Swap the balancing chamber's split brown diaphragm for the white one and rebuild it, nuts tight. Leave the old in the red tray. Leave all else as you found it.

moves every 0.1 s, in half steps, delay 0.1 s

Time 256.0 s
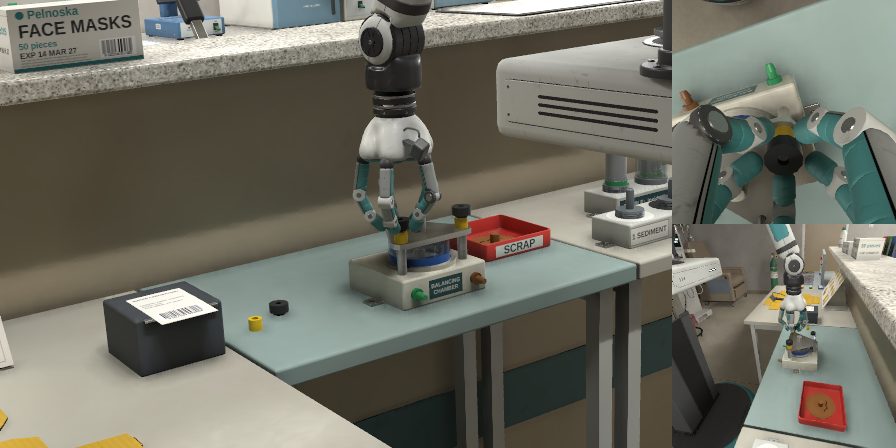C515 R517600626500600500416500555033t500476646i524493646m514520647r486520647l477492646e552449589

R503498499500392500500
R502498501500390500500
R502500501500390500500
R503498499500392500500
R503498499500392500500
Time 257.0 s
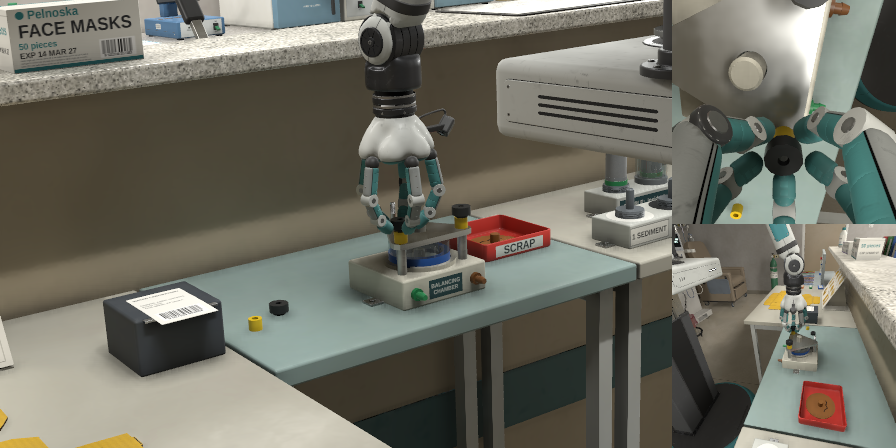C515 R518600626501600500485500401033t500476646i524493646m514520647r486520647l477492646e552449589

R503498499500404500500
R503498499499444502500
hold
R504498501500498500500
hold
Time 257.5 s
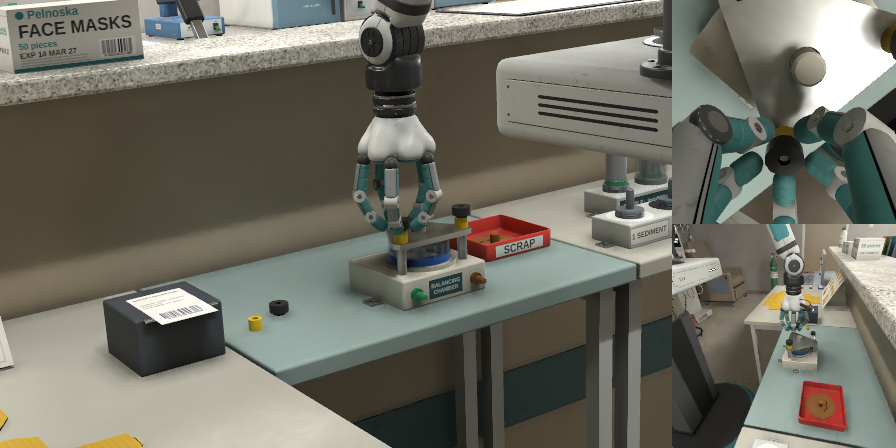C515 R517600626500600500539500408033t500476646i524493646m514520647r486520647l477492646e552449589

hold
R503498499500502500500t500502500i498500500m498497499r502498499l502501500
R503498499500504500500t500504500i496501500m497495499r503496499l504501500
R503498499500510500500m497495500r503496500
R503498499500522500500t500504500i496501500m497496500r502496500l504501500
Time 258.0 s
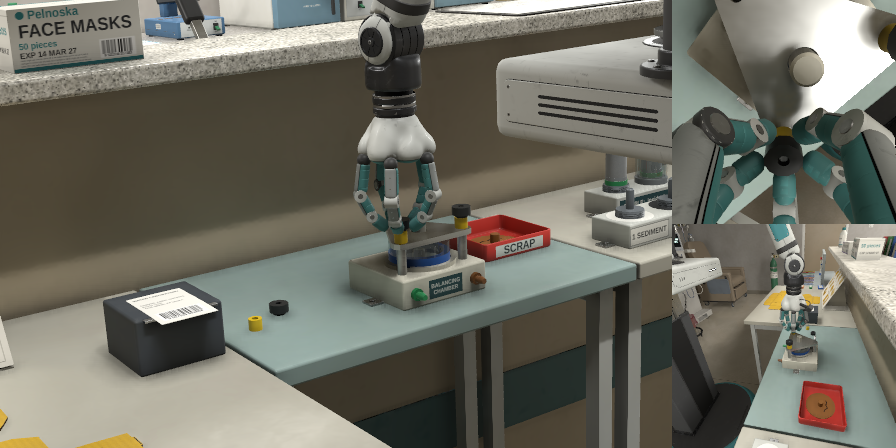C515 R518600626501600500537500407027t500478646i522493646m513517646r488518646l479493646e552449589

R503498499500554500500t500504500i496501500m497496500r499501500l504501500
R502500501502588501500t500499500i496501500m499500500l504502500
R502500501502606501500t500502499i497501498m497497498r502496498l503501498
R503500499499610502500t500505497i493503496m494493495r506491496l507501496
R503500499499610502500t500508496i489504493m491489493r508488494l512503493
